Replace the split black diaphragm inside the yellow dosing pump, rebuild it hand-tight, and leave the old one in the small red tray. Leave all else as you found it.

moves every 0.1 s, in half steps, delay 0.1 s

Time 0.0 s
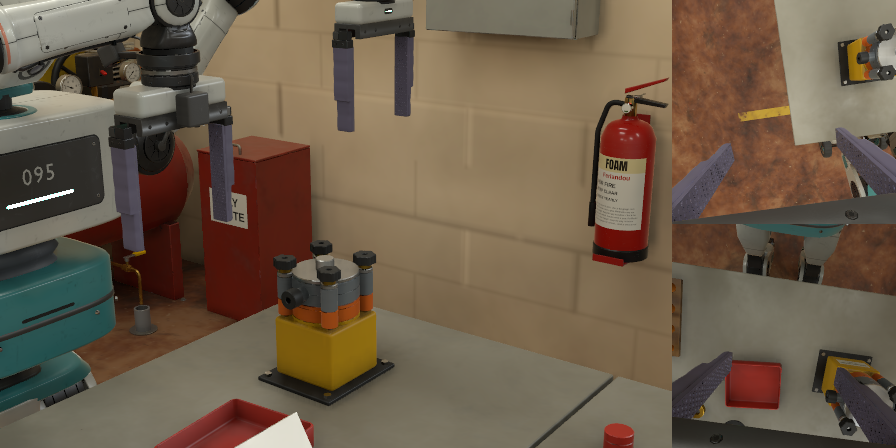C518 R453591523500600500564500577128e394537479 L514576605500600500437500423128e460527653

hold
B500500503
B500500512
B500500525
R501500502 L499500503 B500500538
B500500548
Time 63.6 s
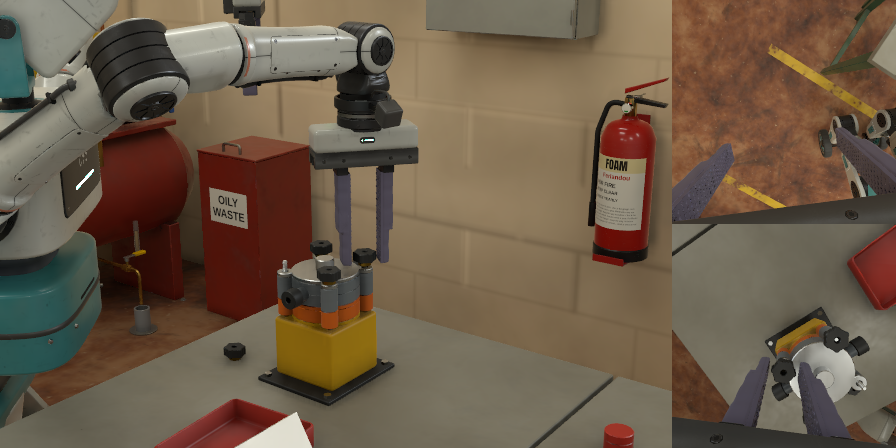C518 R508608544500600500400500493036e450539496 L463576687500600500500500400128e390527689

R500500500500566500500
R500500500500524500500
hold
hold
hold
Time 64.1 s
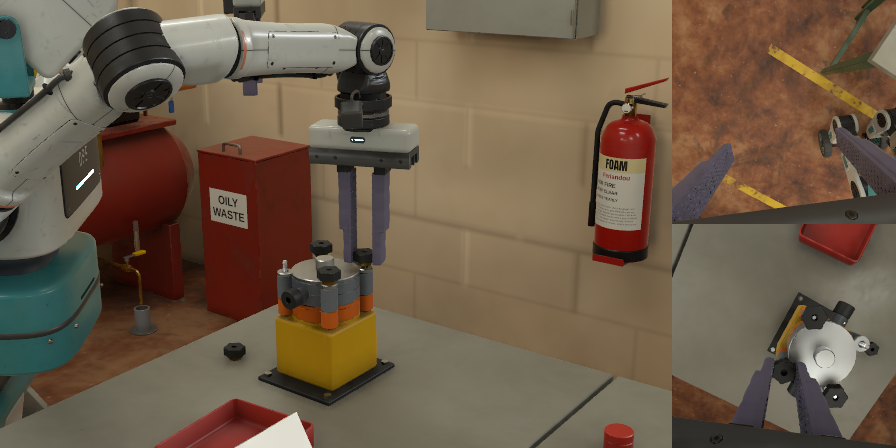C518 R508608544500600500406500533026e449537498 L463576687500600500500500400128e390527689

R500500500500492500500
R500500500500454500500
R500500500500414500500
R500500500500396500500
R500500500500392500500
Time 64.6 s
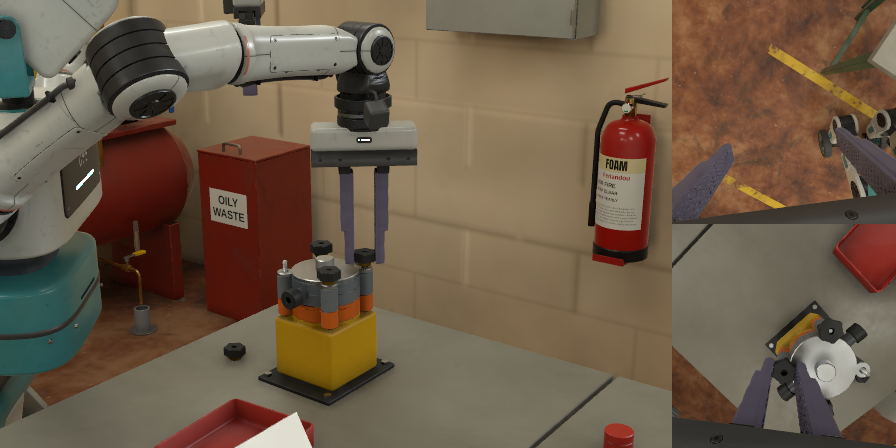C518 R508608544500600500401500490026e450539497 L463576687500600500500500400128e390527689

R500500500500392500500e508514492
R500500500500394500500
R500500500500394500500
R500500500500392500500
R500500500500392500500
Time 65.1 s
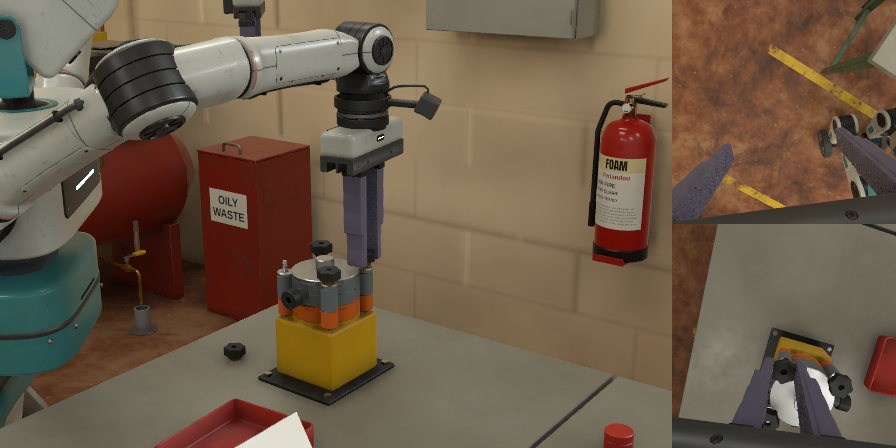C518 R508608544500600500457500410026e452544494 L463576687500600500500500400128e390527689

R500500500500392500500
R500500500500392500500e505512498
R500500500500392500500
R500500500500394500500
R501500502500394500500
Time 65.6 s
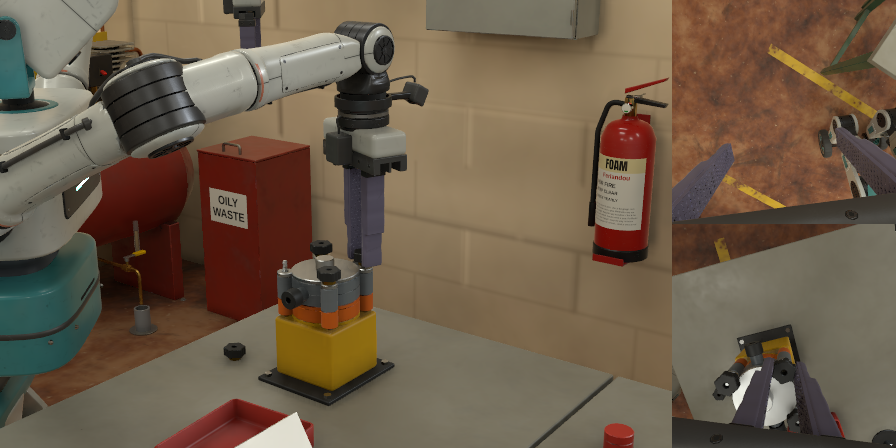C518 R508608544500600500555500417026e454548492 L463576687500600500500500400128e390527689

R501500502500392500500
R501500502500392500500
R501500502500392500500e504508498
R501500502500392500500
R501500502500392500500
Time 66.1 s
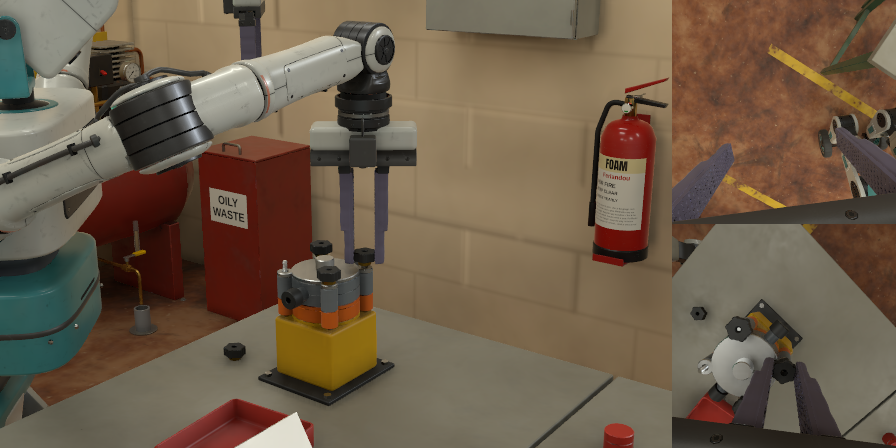C518 R508608544500600500600500504026e456552491 L463576687500600500500500400128e390527689

R501500502500394500500
R500500500500394500500
R498500501500392500500
R498498501500392500500e503504501
R498494501500392500500
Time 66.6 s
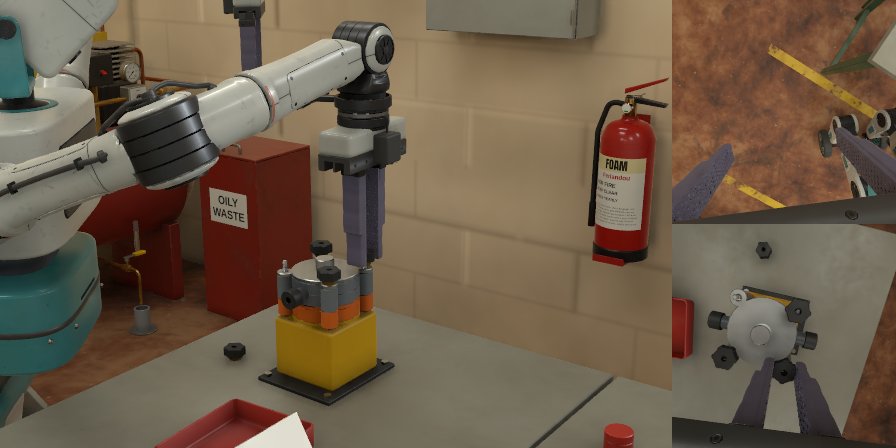C518 R508608544500600500549500587026e457556491 L463576687500600500500500400128e390527689

R498492501500392500500
R498490501500400500500
R500494500498438501500
hold
R500500500500498500500
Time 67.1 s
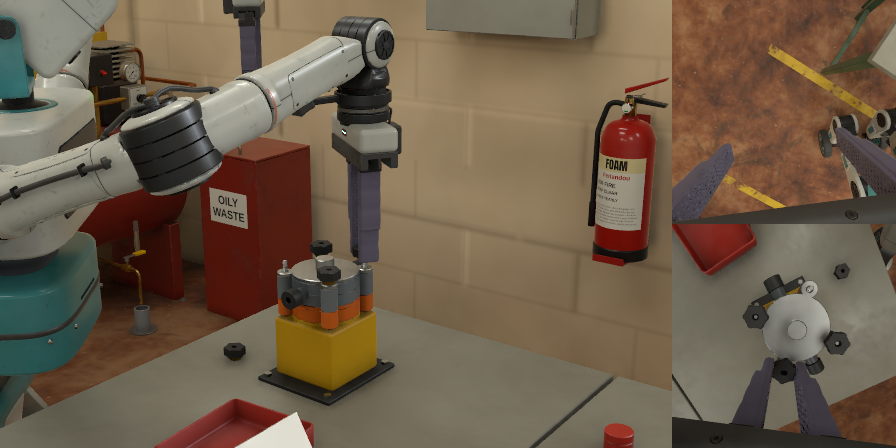C518 R508607544500600500473500596026e458557491 L463576687500600500500500400128e390527689

hold
R500498500
R500486500
R501474502500502500500
R498472510500512500500
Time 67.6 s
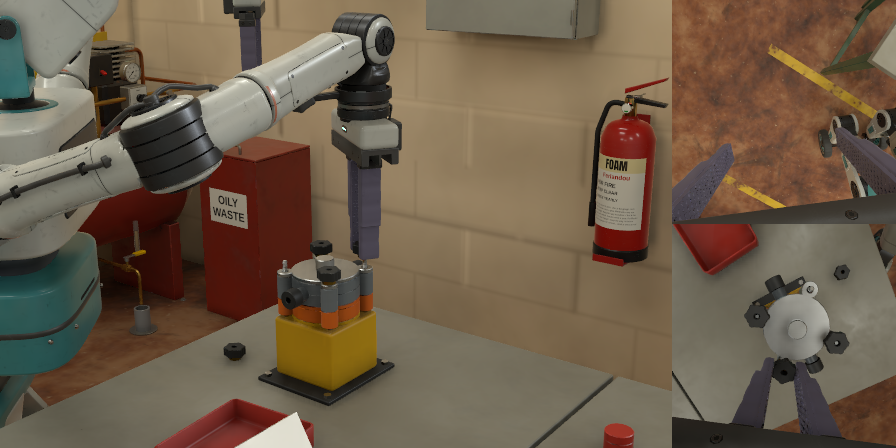C518 R508604544500600500473500596026e458557491 L463576687500600500500500400128e390527689

R495482522500528500500
R490502551500552500500
R486520576500572500500
R481532591500582500500e510492557
R479536597500590500500
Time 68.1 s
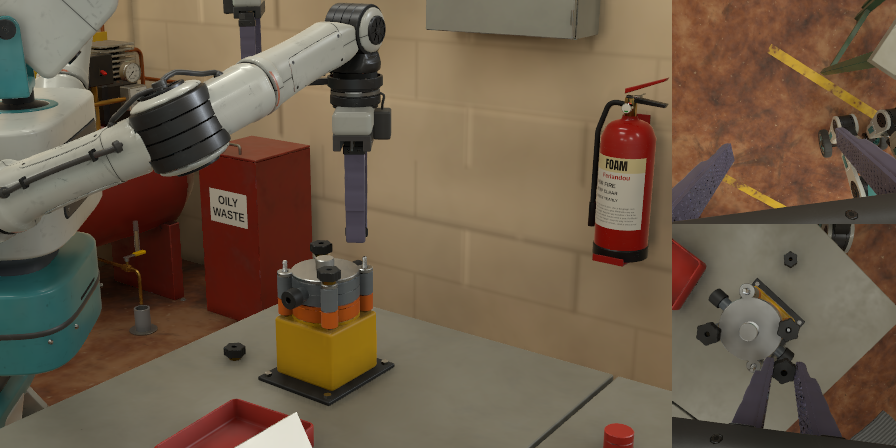C518 R505604557500600499518501598026e459554499 L463576687500600500500500400128e390527689

R481544591502598499500
R484560582502604499500
R488578562502604499500
R493592543502602499500
R496602521502598499500
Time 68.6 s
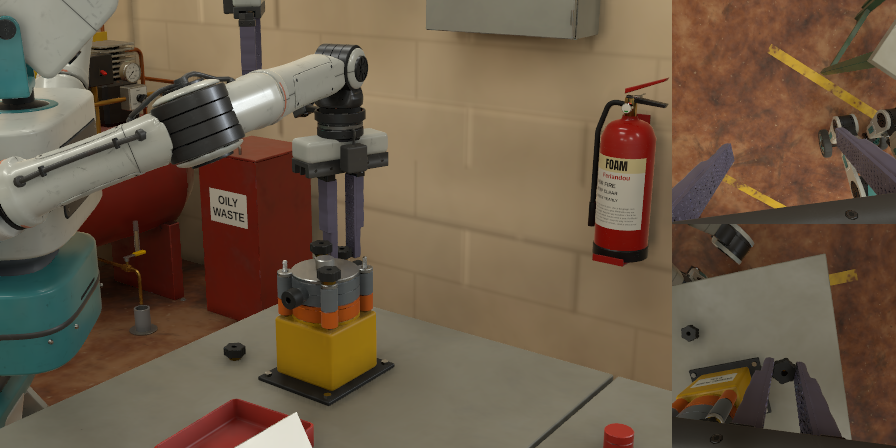C518 R501621579500600499590500543026e461557514 L463576687500600500500500400128e390527689

R497602508502592499500
R498584501502574499500e507524497
R500562500500552500500e503514501
R500540500500528500500
R502522499
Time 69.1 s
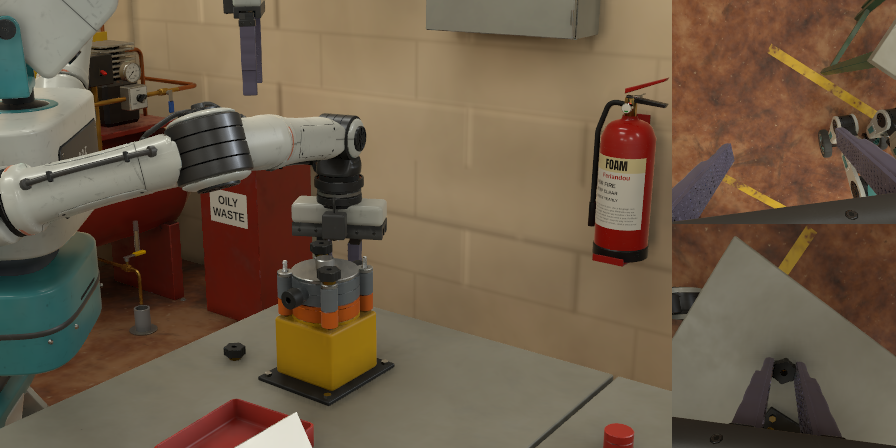C518 R500644581500600500597500476026e464564516 L463576687500600500500500400128e390527689

R502508499
R499502498500500500516
hold
hold
hold
hold
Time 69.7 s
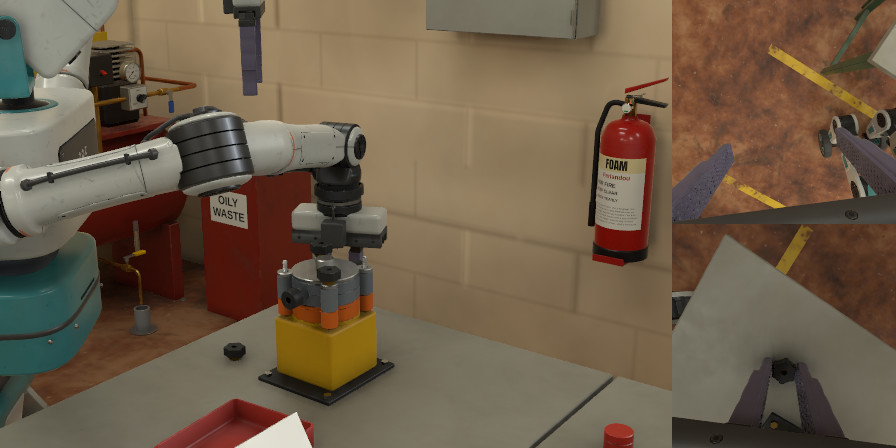C518 R500646580500600500597500475040e464565516 L463576687500600500500500400128e390527689

hold
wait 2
R500486500
R500466500500504500500
R501442502500524500500
R501422502500546500500
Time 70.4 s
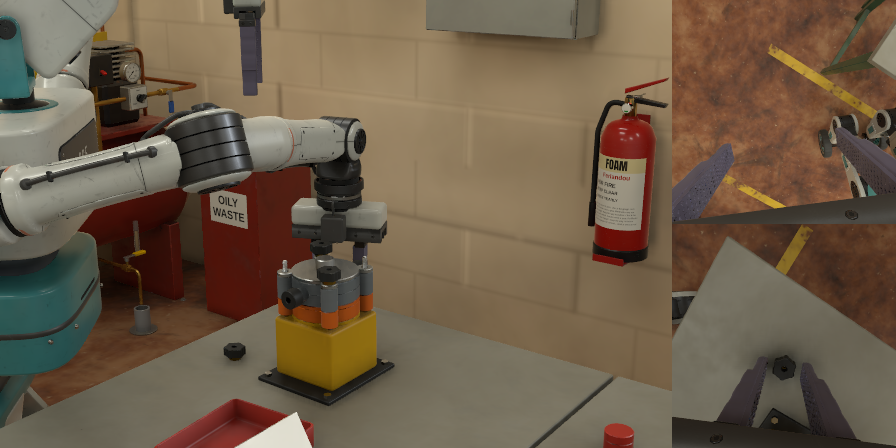C518 R500642580500600500596500474042e464564516 L463576687500600500500500400128e390527689

R500408500500564500500
R499402498500574500500
R500400489500580500500
R498404477500584500500
R496418456500590500500
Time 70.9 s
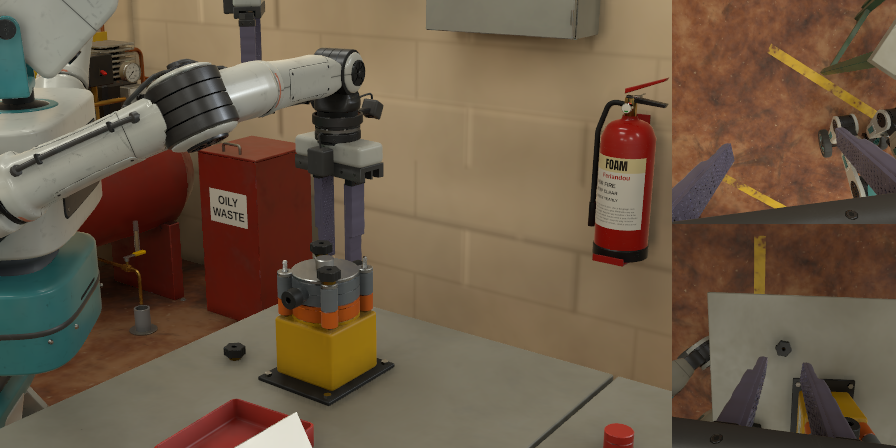C518 R500617580500600500564500423042e459551516 L463576687500600500500500400128e390527689

R495434434498592501500e471452458
R494456417498590501500e470458441
R494472407500586500500e469468426
R492482398500582500500e468476422
R492484398501578502500e463482427
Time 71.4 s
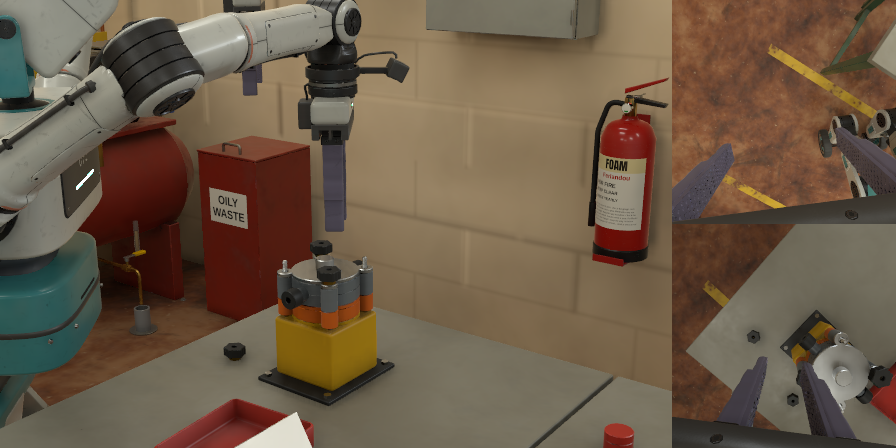C518 R499601561501600500484500401042e451539503 L463576687500600500500500400128e390527689

R491486401501576502500
R492488407498574501500
R494498422498570501500
R496514441498564501500
R498534466498550501500
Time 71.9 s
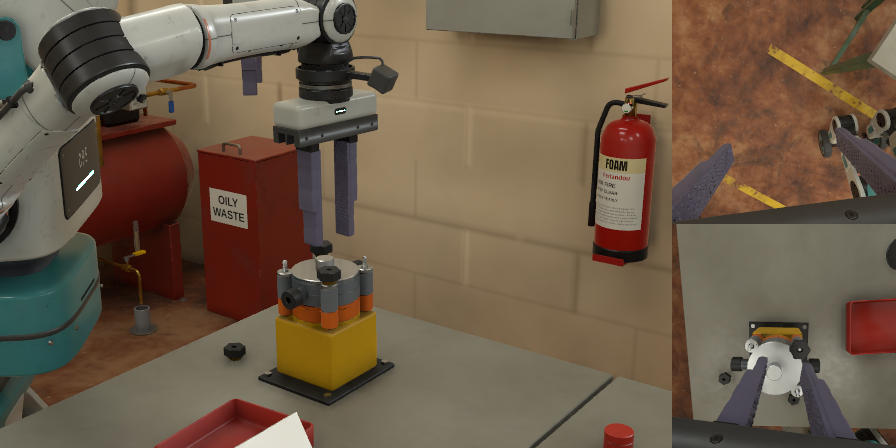C518 R497598535501600500423501436042e441535484 L463576687500600500500500400128e390527689

R500546485498532501500
R500544496500516500500
R499534498
R500518500
hold
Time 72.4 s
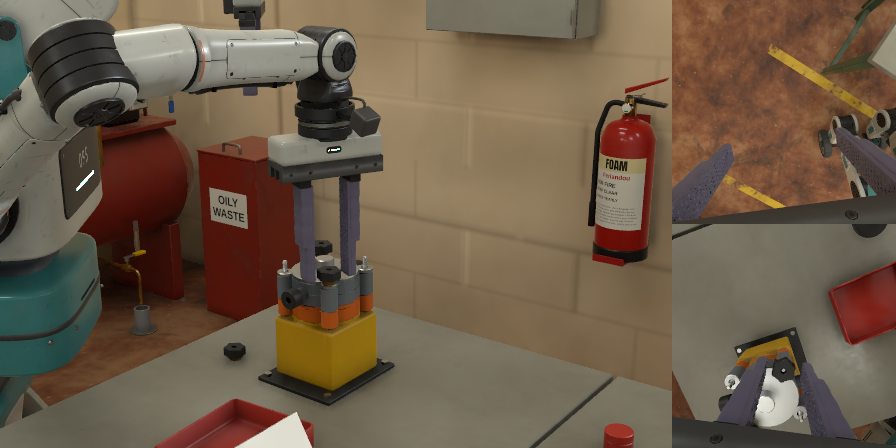C518 R496608530500600500408500460042e440537480 L463576687500600500500500400128e390527689

hold
hold
R500498500500506500500
R500498500500510500460
R500500500500508500460
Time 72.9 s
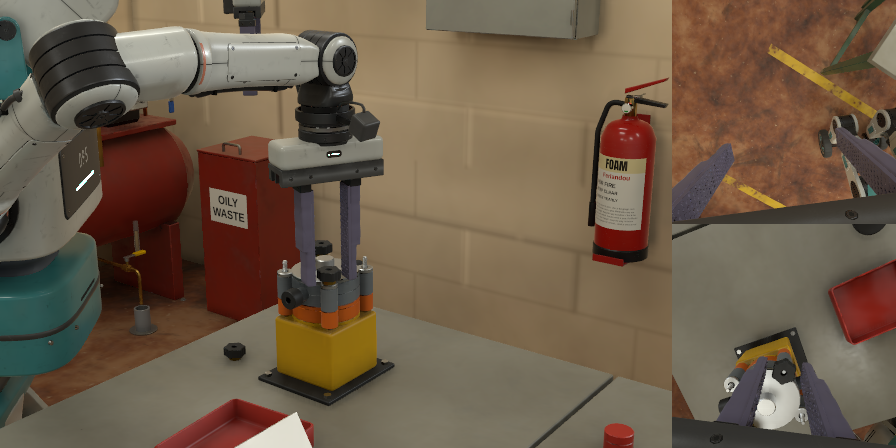C518 R496609530500600500407500462042e440538480 L463576687500600500500500400128e390527689

R500500500500502500460
hold
R500500500500500500474
hold
R500500500500492500500
R500500500500454500500e504504498
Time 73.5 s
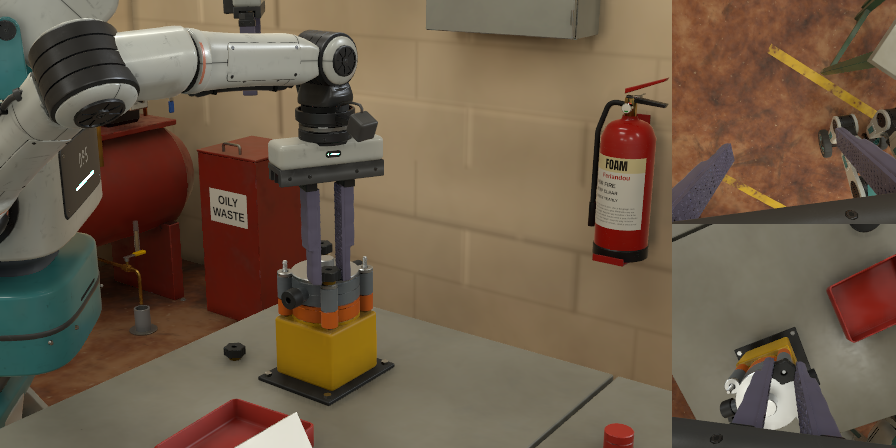C518 R496609530500600500407500464026e440537480 L463576687500600500500500400128e390527689

R500500500500412500500
R500500500500392500500
R500500500500390500500
R500500500500390500500
R500500500500390500500e508516494
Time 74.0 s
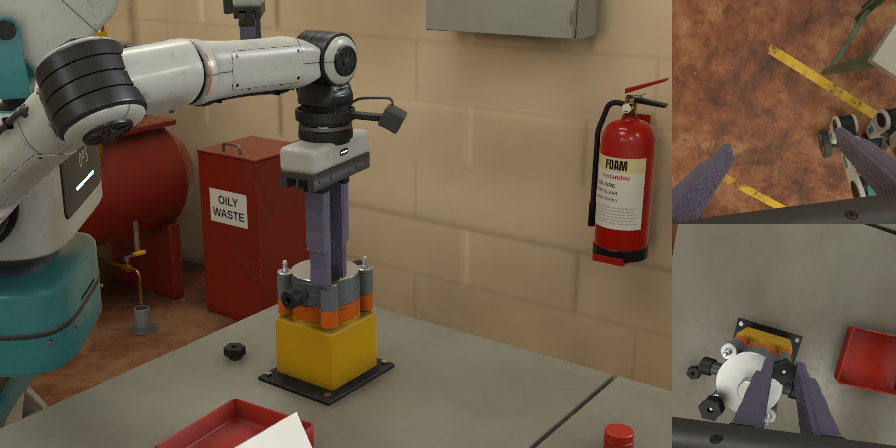C518 R496609530500600500457500410026e442542478 L463576687500600500500500400128e390527689

R500500500500390500500
R500500500500390500500
R500500500500390500500
R500500500500390500500
R500500500500390500500e505512498
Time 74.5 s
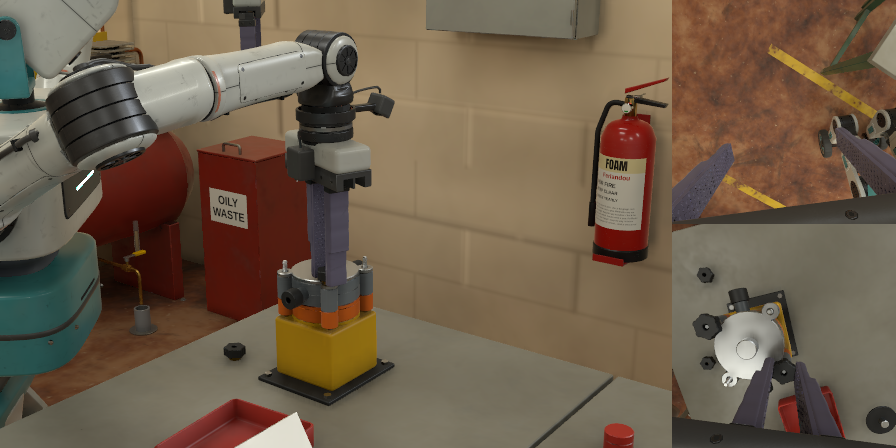C518 R496609530500600500557500418026e445547476 L463576687500600500500500400128e390527689

R500500500500390500500
R500500500500390500500
R500500500500390500500
R500500500500392500500e505512498
R500500500500392500500
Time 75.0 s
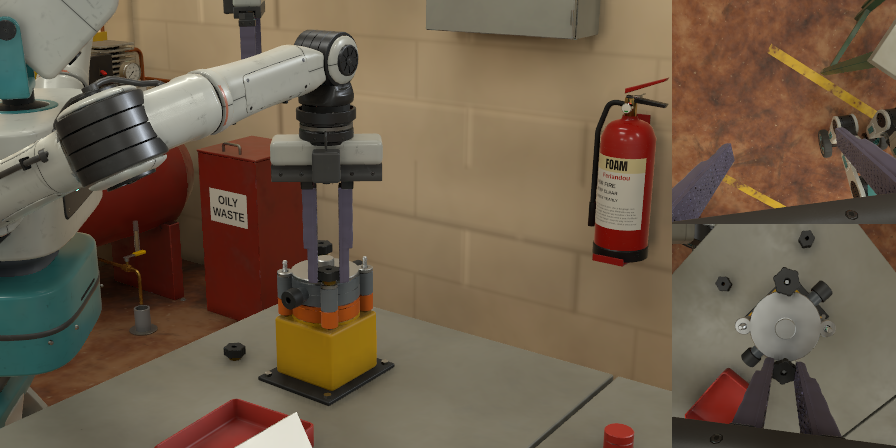C518 R496609530500600500600500509026e447552475 L463576687500600500500500400128e390527689

R500500500500390500500
R500500500500390500500
R500500500500390500500e504510498
R500500500500390500500
R500500500500390500500
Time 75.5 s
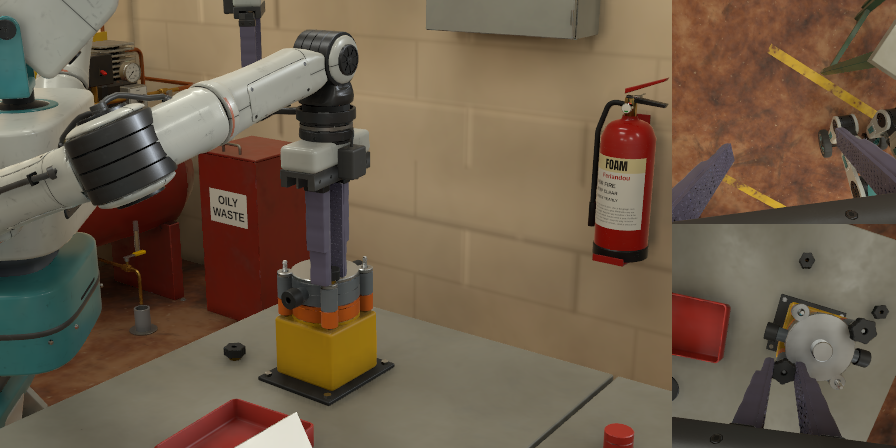C518 R496609530500600500543500590026e449556474 L463576687500600500500500400128e390527689

R500500500500398500510
R500500500500436500500
R500500500500478500500
R500500500500496500500
hold
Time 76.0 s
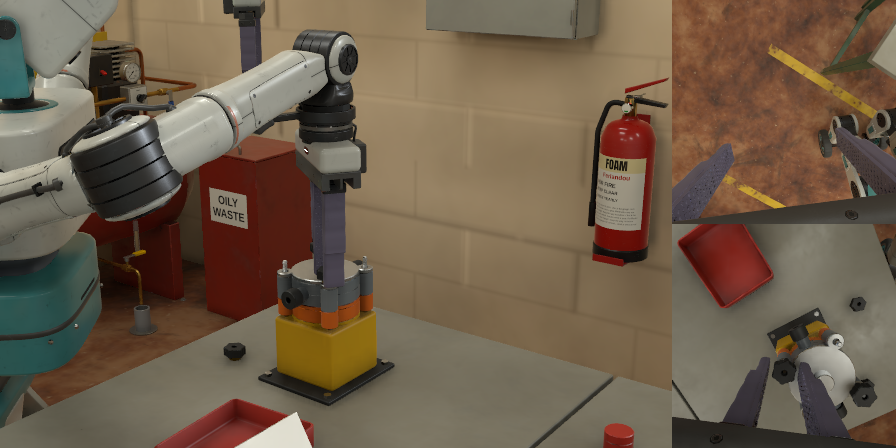C518 R496609530500600500474500597036e450559474 L463576687500600500500500400128e390527689

hold
R500500500500550500500e496488500
R500500500500598500500
R498498501500612500500
R500500500500614500500
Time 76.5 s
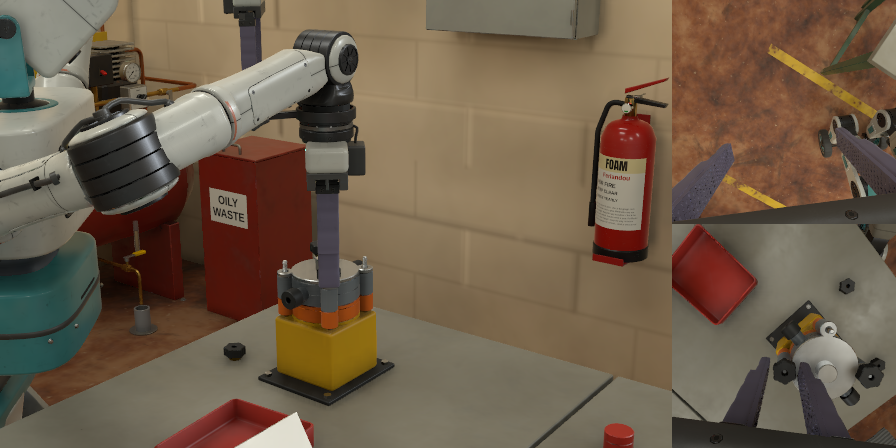C518 R496609530500600500510500600036e449557474 L463576687500600500500500400128e390527689

R500500500500614500500e492482501
R501500502500614500500
R501500502500616500500
R500500500500616500500
R499500498499614498500e489480500
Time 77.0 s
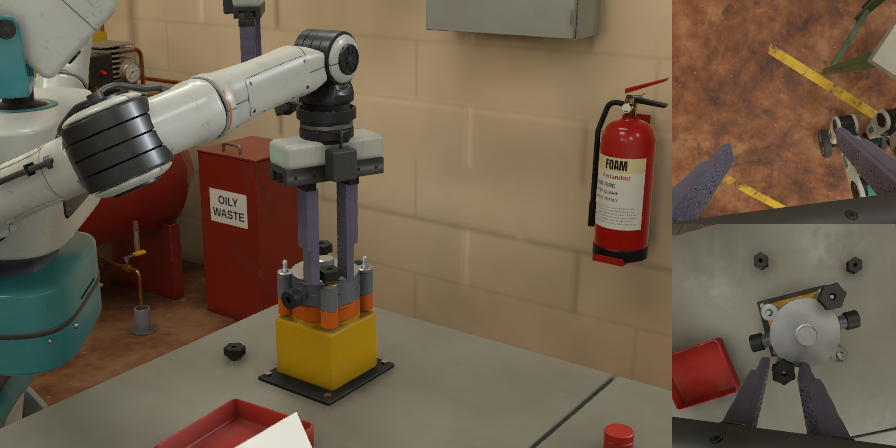C518 R496609530499600500593501537036e448553475 L463576687500600500500500400128e390527689

R500498500501614497500
R500498500502614499500
R500500500500614500500e492482506
R500500500500614500500
R500500500500614500500
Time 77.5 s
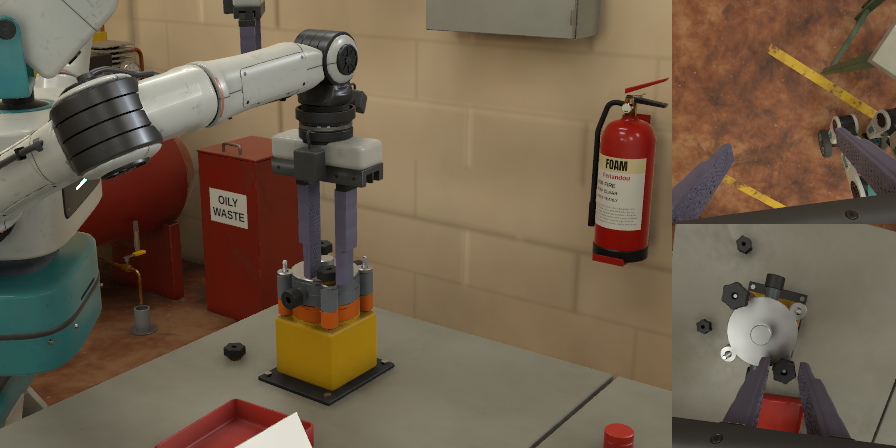C518 R496609530500600500576500435036e445548475 L463576687500600500500500400128e390527689

R500500500500614500500e491476509
R500500500500614500500
R500500500500614500500
R500500500500614500500
R500500500500614500500e490476511
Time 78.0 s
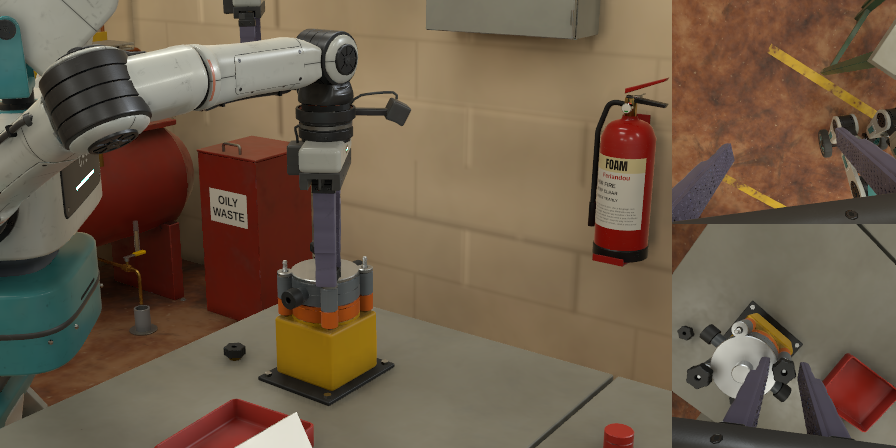C518 R496609530500600500478500403036e443543477 L463576687500600500500500400128e390527689

R500500500500614500500
R500500500500614500500
R500500500500614500500
R500500500500614500500e495488509
R500500500500606500464
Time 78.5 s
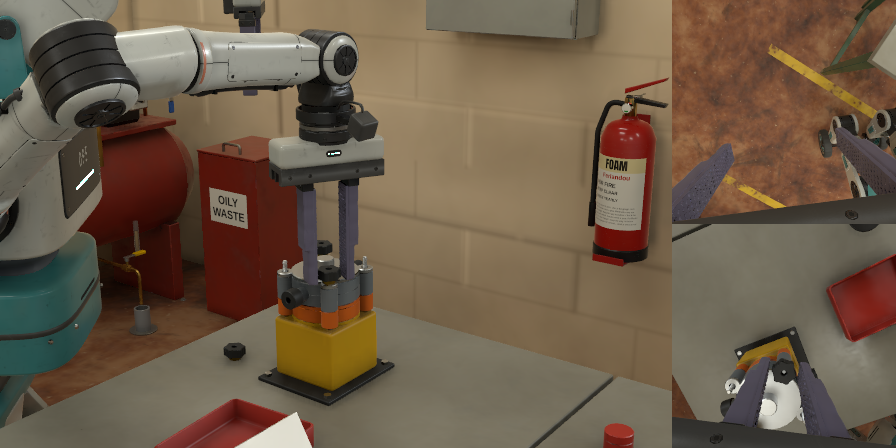C518 R496609530500600500403500475036e440537480 L463576687500600500500500400128e390527689

R500500500500566500500
R500500500498524501500
hold
R500500500
hold
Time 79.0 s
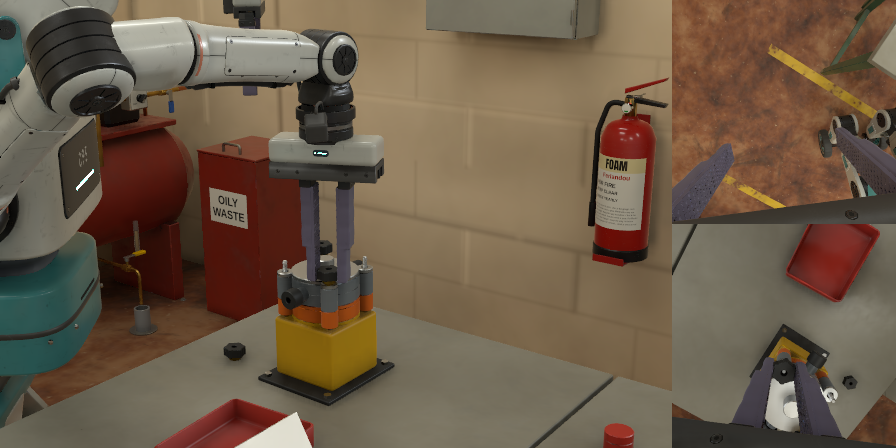C518 R496609530500600500404500526026e439535482 L463576687500600500500500400128e390527689

R500500500500490500500
R500500500500450500500
R500500500500408500500
R500500500500390500500
R500500500500386500500
